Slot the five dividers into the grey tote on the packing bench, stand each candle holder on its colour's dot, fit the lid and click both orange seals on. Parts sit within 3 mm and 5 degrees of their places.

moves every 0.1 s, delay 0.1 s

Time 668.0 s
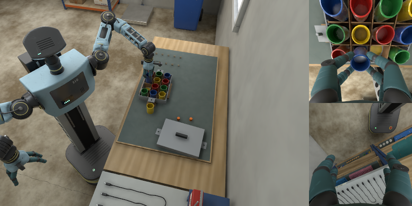C553 R363725330500600500567500574112t519434631i519566631m481566631r481434631e291682352 L492758505500600500478500402025t519520631i519479631m481479631r481520631e430680545

L499519500
L499511500t500493498i500512496m500512496r500488496
Lt500498499i500504499m500504499r500496499
L500500500t500501500i500499500m500499500r500501500
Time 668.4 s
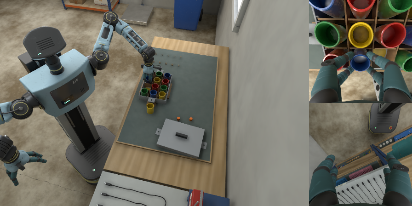C553 R363725330500600500567500574112t519434631i519566631m481566631r481434631e291682352 L492765505500600500478500402026t519521631i519479631m481479631r481520631e433681545

Lt500503500i500497500m500497500r500503500e500504501
Lt500505500i500495500m500495500r500505500
Lt499506500i500495500m500494500r500506500
Li500496500m500495500r500505500
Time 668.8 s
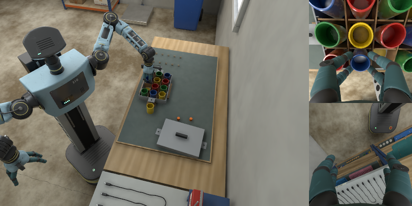C553 R363725330500600500567500574112t519434631i519566631m481566631r481434631e291682352 L492765505500600500478500402036t519526631i519474631m481474631r481525631e433682545

Lt500502500i500498500m500498500r500503500
L499497500r500501500
L499489499
L500479496
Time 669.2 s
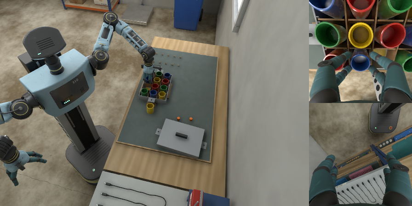C553 R363726330500600500567500574112t519434631i519566631m481566631r481434631e291682352 L492764505500600500478500402040t519528631i519472631m481472631r481528631e433682545

L501474479
L502475461t500502500i500498500m500498500r500502500
L503483445
L504490437i500498500
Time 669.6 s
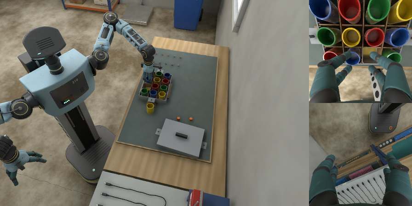C553 R363725330500600500567500574112t519434631i519566631m481566631r481434631e291682352 L492755494500600500478500402042t519529631i519471631m481471631r481529631e438682544

L504496435
L504499434
L504500435
L503501435
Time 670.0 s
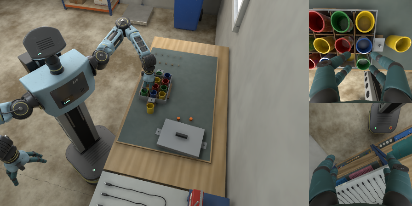C553 R364726330500600500567500574112t519434631i519566631m481566631r481434631e291682352 L494754474500600501478501402043t519530631i519471631m481470631r481529631e453687540

L503503436499501500500
L503505440
L502509453
L501511468
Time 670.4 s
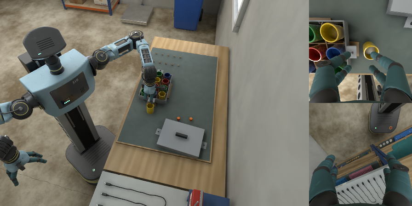C553 R364726330500600500567500574112t519434631i519566631m481566631r481434631e291682352 L495756451500600500477500403043t519530631i519470631m481470631r481529631e473701527

L499508484
hold
L499501500
hold
